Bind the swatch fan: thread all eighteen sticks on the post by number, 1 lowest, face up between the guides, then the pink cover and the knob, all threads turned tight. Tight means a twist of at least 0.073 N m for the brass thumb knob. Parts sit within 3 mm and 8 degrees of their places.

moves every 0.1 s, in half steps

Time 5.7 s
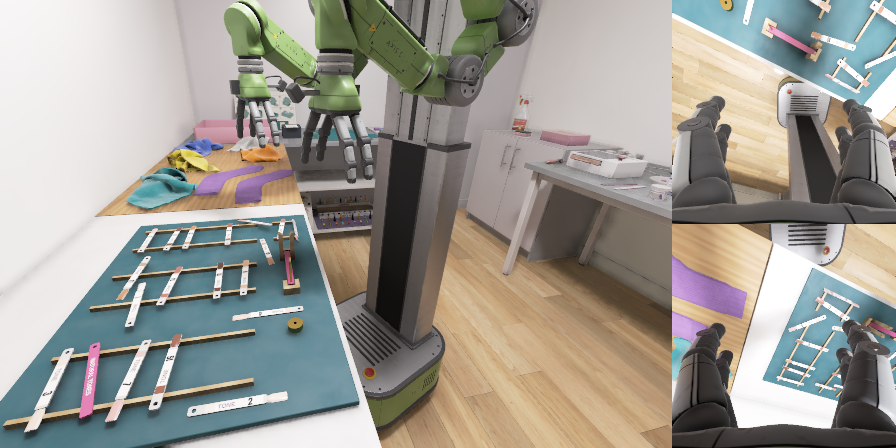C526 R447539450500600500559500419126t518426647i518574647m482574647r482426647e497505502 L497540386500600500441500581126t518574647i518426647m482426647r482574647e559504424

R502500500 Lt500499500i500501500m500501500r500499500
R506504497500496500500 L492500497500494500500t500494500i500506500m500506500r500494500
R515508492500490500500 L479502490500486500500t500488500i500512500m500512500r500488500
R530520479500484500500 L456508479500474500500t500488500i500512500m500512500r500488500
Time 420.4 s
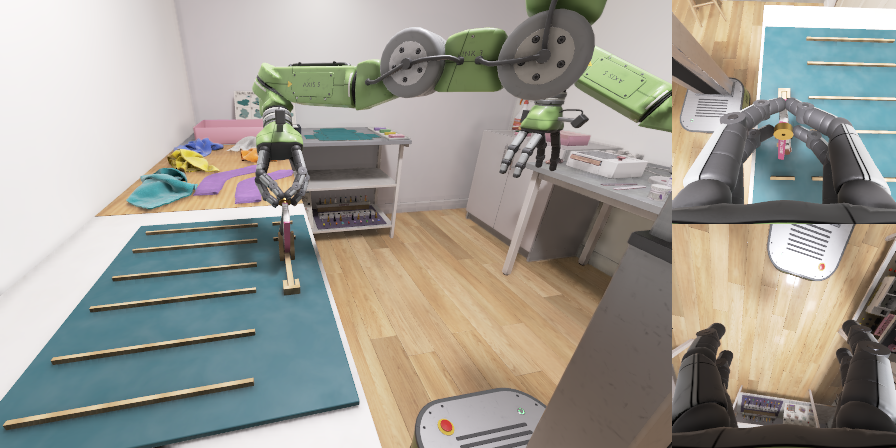C526 R623553438500600500411500454126t518426647i518574647m482574647r482426647e667516380 L474555384514575436402500479000t519508646i518495646m482482646r482518647e531498386

L505494490504500502500
L503492490
L503492494502500500500
L502492498
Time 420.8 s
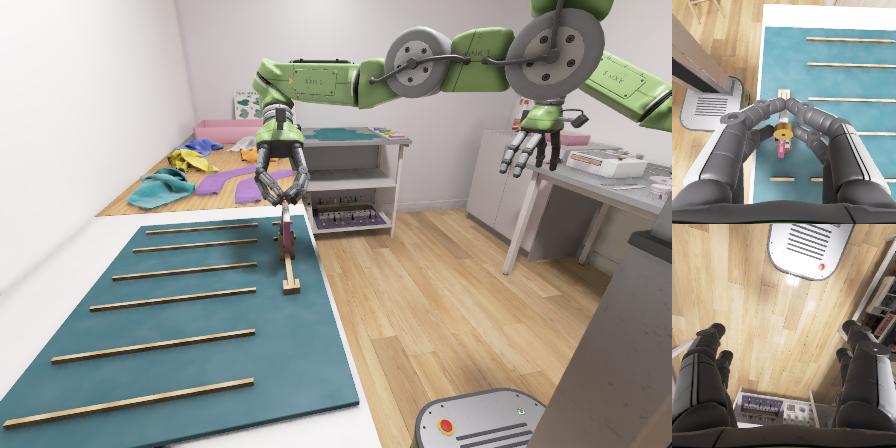C526 R623553438500600500411500454126t518426647i518574647m482574647r482426647e667516380 L474554383514576437402500479000t519508646i518495646m482482646r482518647e532498384

L502494502i500504499
L501496506
L499498512t500497499i500504498
L499498514i500504498
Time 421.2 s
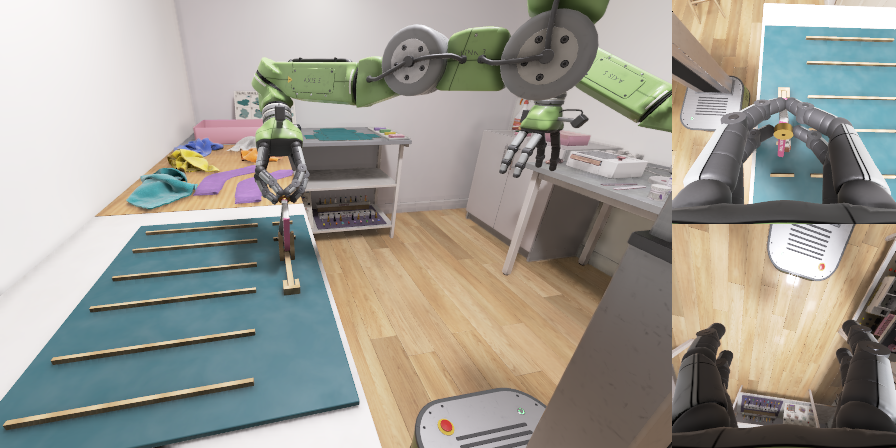C526 R622553438500600500411500454126t518426647i518574647m482574647r482426647e667516380 L474554385514576437402500479000t519508646i518495646m482482646r482518647e531497385

L500498516
L500498516
L498500518t500498499
L498502518502500500500
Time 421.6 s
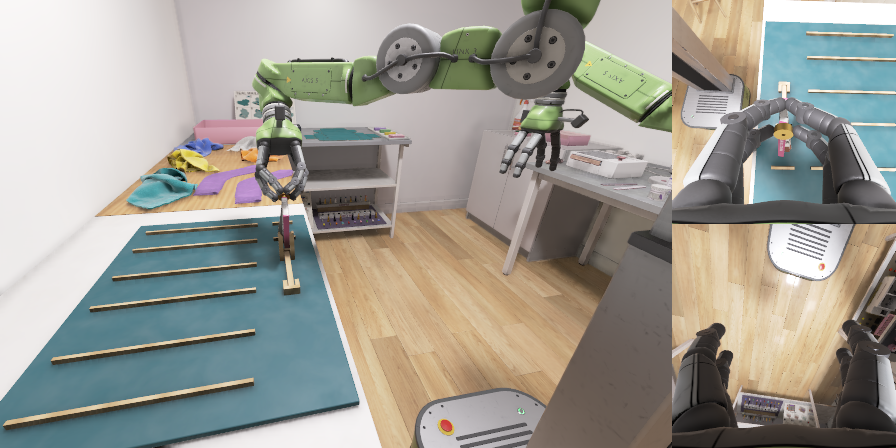C526 R623553438500600500411500454126t518426647i518574647m482574647r482426647e667516380 L473554389514576437402500479000t519508646i518495646m482482646r482518647e529497388

L498504518i500503498
L498508518
L498508518
L498510516i500503499
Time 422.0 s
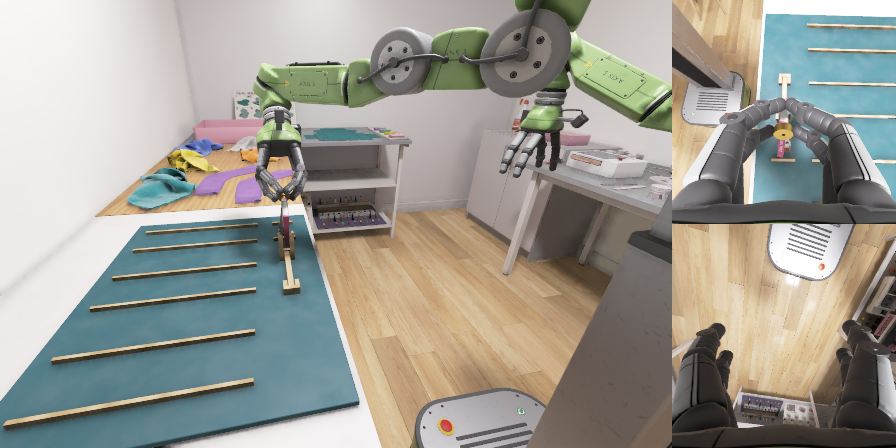C526 R622553438500600500411500454126t518426647i518574647m482574647r482426647e667516380 L472556393514576437402500479000t519508646i518495646m482482646r482518647e527497390

L499508512502500502500
L501506506
L502504500504500500500
L503504494506500501500
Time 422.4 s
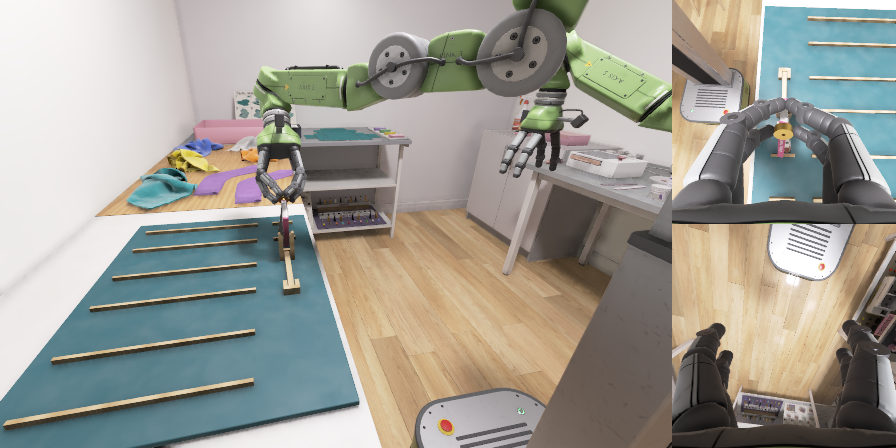C526 R623553438500600500411500454126t518426647i518574647m482574647r482426647e667516380 L472558395514578439402500479000t519508646i518495646m482482646r482518647e527499391

L505504488506500503500i500504499
L505502486506500503500e511502487
L506504485508500501500e512500483
L506506483512500501500t500497499i500504498e514506479
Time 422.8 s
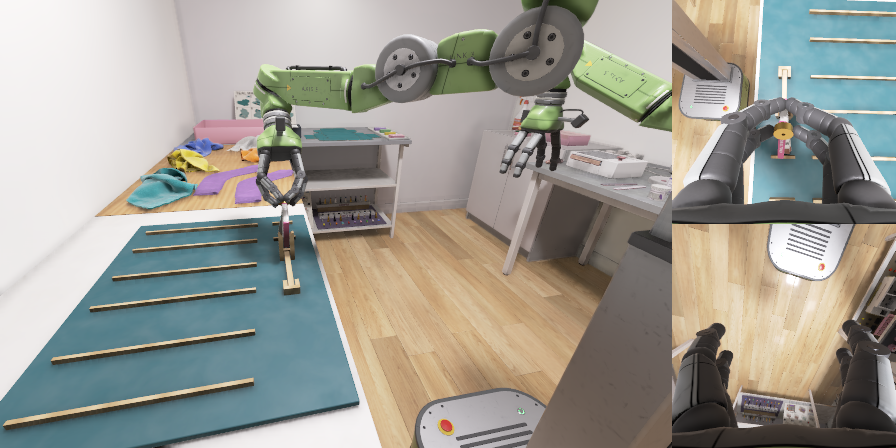C526 R623553438500600500411500454126t518426647i518574647m482574647r482426647e667516380 L472560392513581443402500479000t519508646i518495646m482482646r482518646e529500388

L506506481514500503500e519510476
L506504479512500503500
L506504481510500503500
L505502488508500501500t500498499
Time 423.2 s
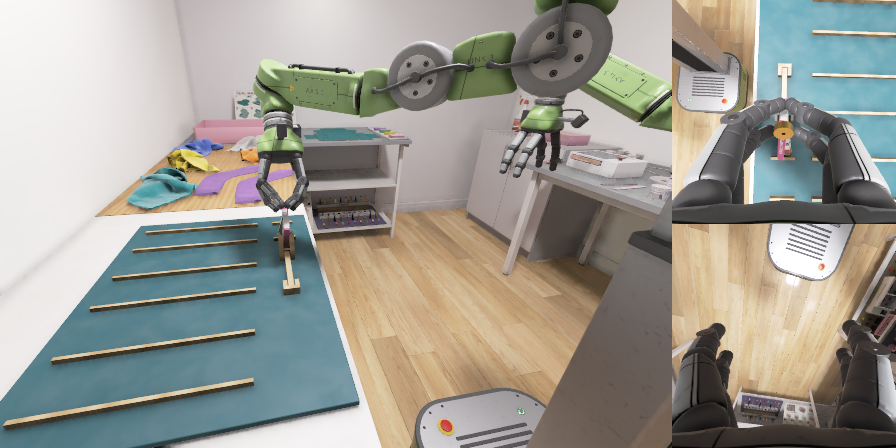C526 R623553438500600500411500454126t518426647i518574647m482574647r482426647e667515380 L473561389511586450402500479000t519508646i518495646m482483646r482517646e533503383

L503500494504500500500
hold
Li500503499
hold
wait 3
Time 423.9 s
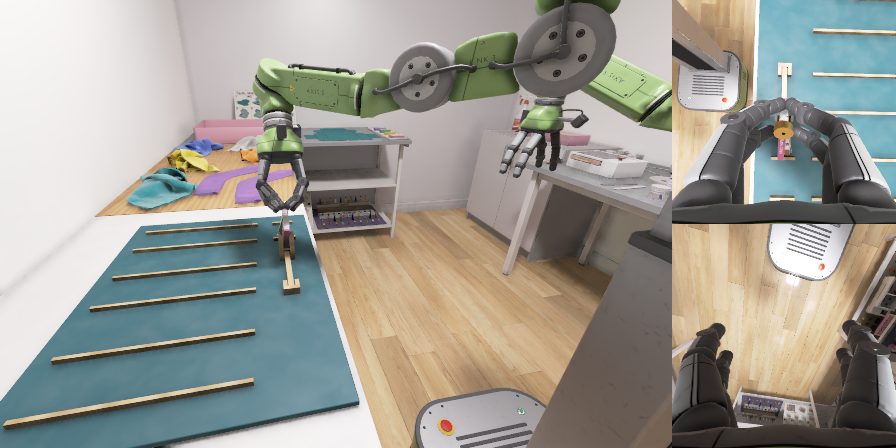C526 R623553438500600500411500454126t518426647i518574647m482574647r482426647e667515380 L473561388511587451402500479000t519508646i518495646m482483646r482517646e534503382

hold
hold
Lt500497499i500504498
hold
hold
hold
Lt500498499
hold
hold
hold
Li500503499
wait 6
Lt500497499i500504498
hold
hold
hold
Lt500498499
hold
hold
Li500503499
hold
hold
hold
hold
hold
L502498496
L505500492504500500500t500497499i500504498
L505502488506500503500
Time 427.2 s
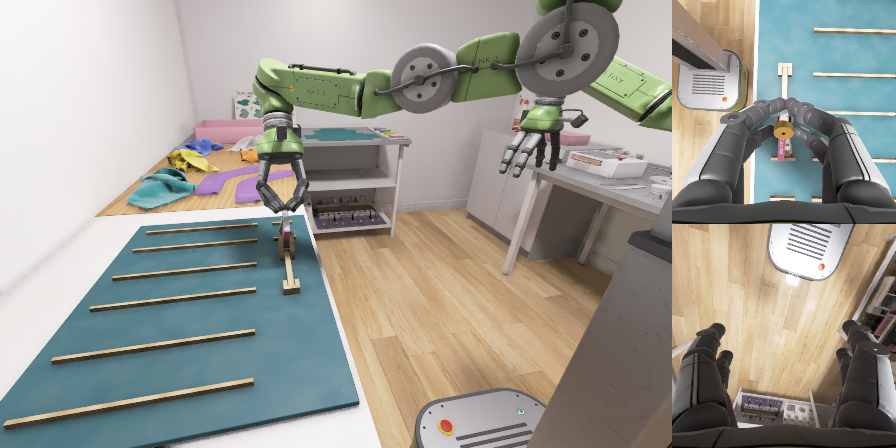C526 R622553438500600500411500454126t518426647i518574647m482574647r482426647e667515380 L473562388511587453402500479000t519508646i518495646m482483646r482517646e535503382

L505500486508500503500
L506502485508500501500
L504504484508500501500t500498499
L504504484508500503500
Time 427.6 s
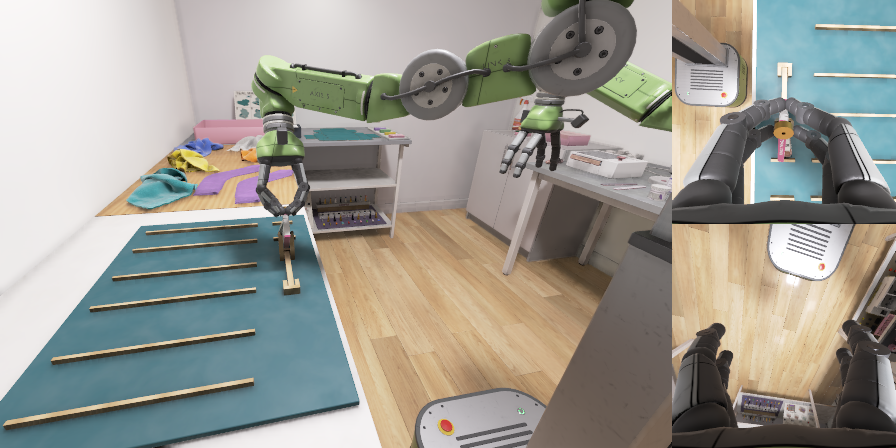C526 R623553438500600500411500454126t518426647i518574647m482574647r482426647e667515380 L474563385509590458402500479000t519508646i518495646m482483646r482517646e537505378

L506504485510500503500
L506504485510500503500
L505506486508500501500i500503499
L505506486506500501500
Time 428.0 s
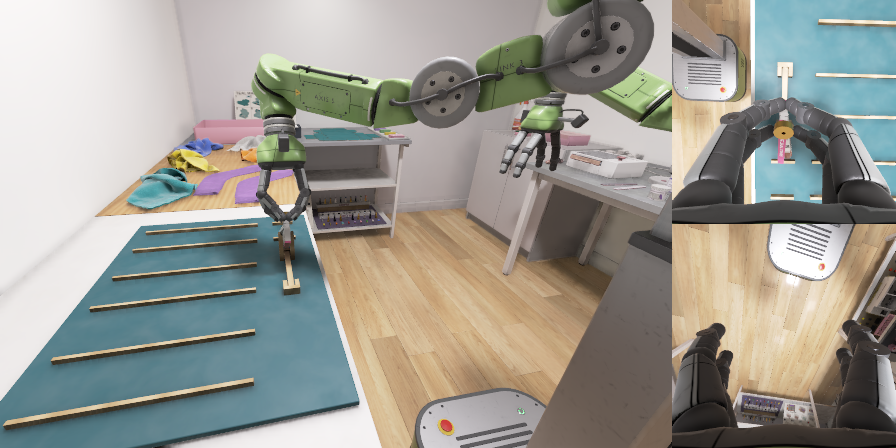C526 R623553438500600500411500454126t518426647i518574647m482574647r482426647e667515380 L475564382508593464402500479000t519508646i518495646m482483646r482517646e540508375

L503504486508500503500
L503504488508500503500
L505504490506500501500
L505504490506500501500
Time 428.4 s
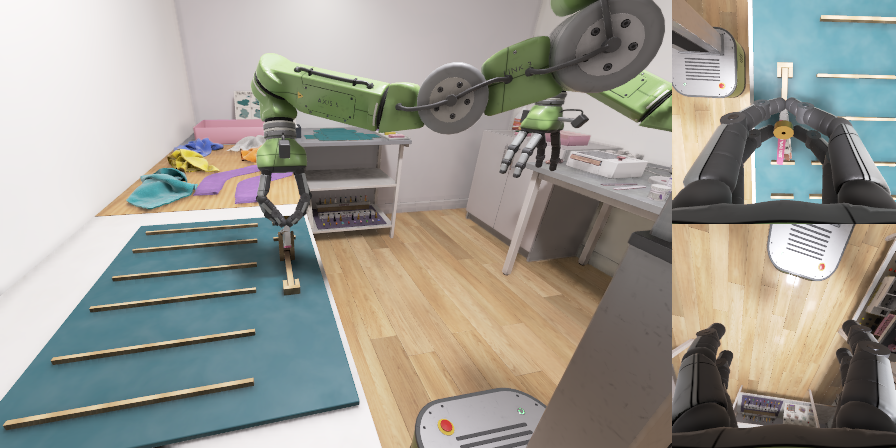C526 R623553438500600500411500454126t518426647i518574647m482574647r482426647e667515380 L475566380507595469402500479000t519508646i518495646m482483646r482517646e543510373

L503504490506500501500
L503504490506500503500
L503502490506500503500t500497499i500504498
L505502490506500501500
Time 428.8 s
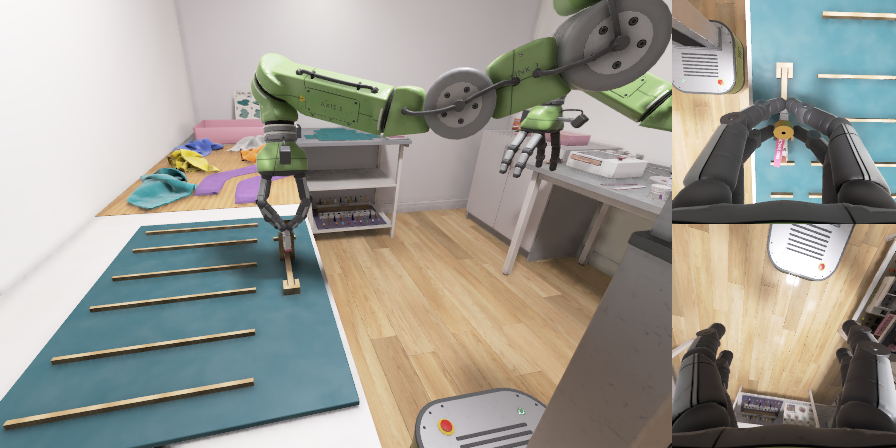C526 R623553438500600500411500454126t518426647i518574647m482574647r482426647e667515380 L475567378506596473402500479000t519508646i518495646m482483646r482517646e544511371

L505502490506500501500
L503502490506500503500
L503502492506500503500t500498499
L503504490506500501500
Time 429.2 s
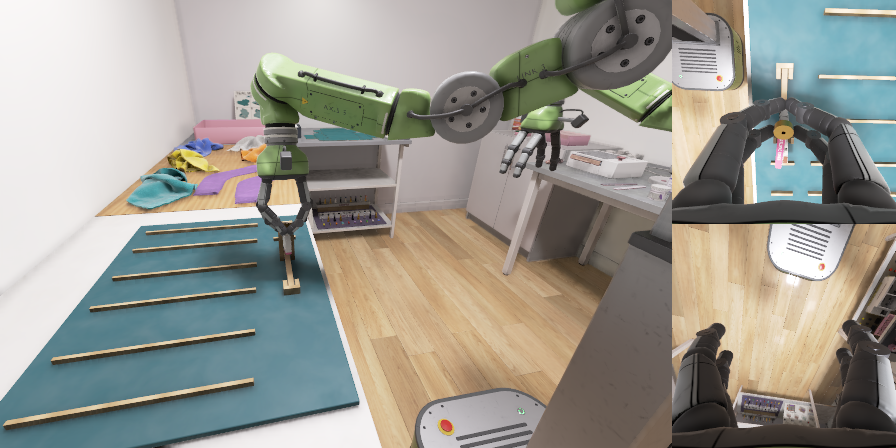C526 R623553438500600500411500454126t518426647i518574647m482574647r482426647e667515380 L476568377505597477402500479000t519508646i518495646m482483646r482517646e546512370

L505504492506500501500
L503502492506500503500
L503502494
L503500494504500500500i500503499
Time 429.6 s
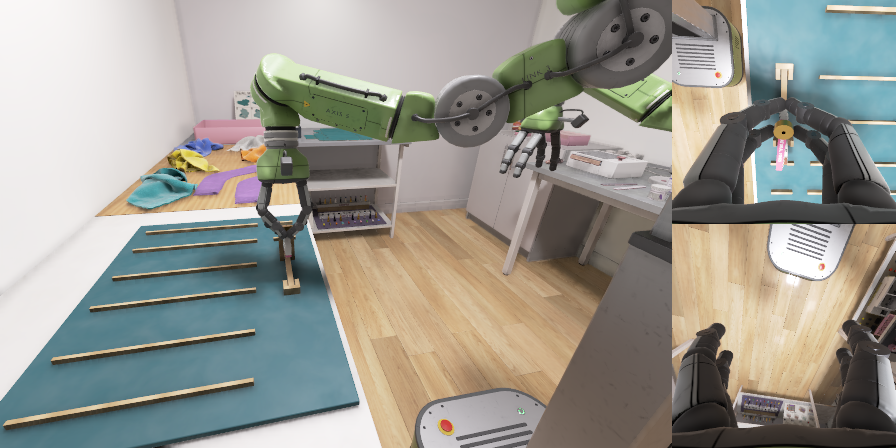C526 R623553438500600500411500454126t518426647i518574647m482574647r482426647e667515380 L476569376504598481402500479000t519508646i518495646m482483646r482517646e548513369

L504500496
hold
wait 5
Lt500497499i500504498
hold
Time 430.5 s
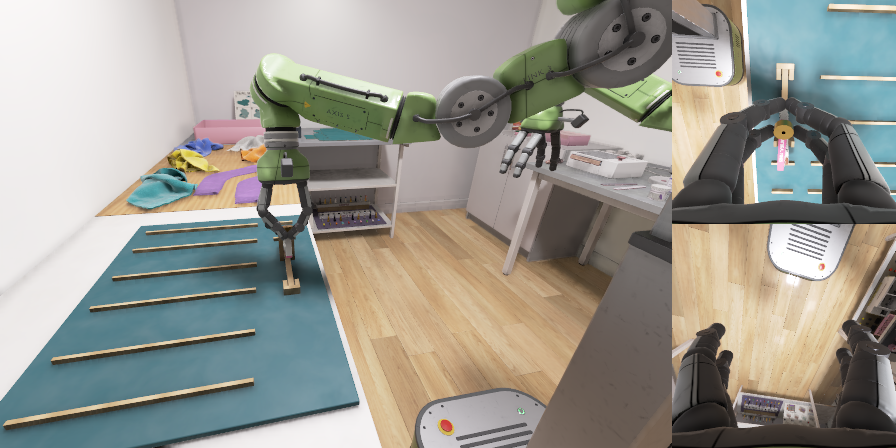C526 R623553438500600500411500454126t518426647i518574647m482574647r482426647e667515380 L476569376504598482402500479000t519508646i518495646m482483646r482517646e548514368

hold
hold
Lt500498499
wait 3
L502500496502500500500
L503502494504500500500
L503504492506500503500
L503504490508500503500i500503499
